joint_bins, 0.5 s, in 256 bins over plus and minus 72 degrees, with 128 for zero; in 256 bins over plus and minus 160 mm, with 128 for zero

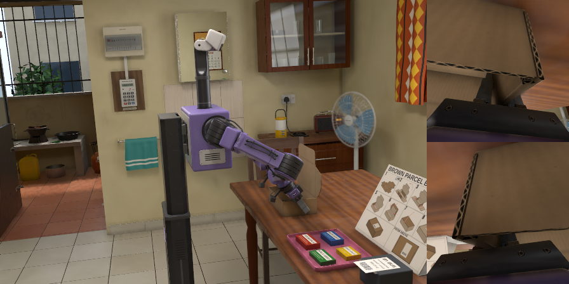R joints 62 30 77 106 -130 -92 122, 475 -74 783, 56 -9 -82, 4 100 -8, 17. L joints 58 50 83 115 -137 -76 105, 480 164 788, 55 0 -84, 2 100 2, 23. Torso joints 783. Base. Camera -240 -1903 1476, 16 97 -18, 98 -17 -6

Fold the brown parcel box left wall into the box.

128 128 128 128 128 128 128 41 128 129 128 129 127 128 128 22 128 128 128 128
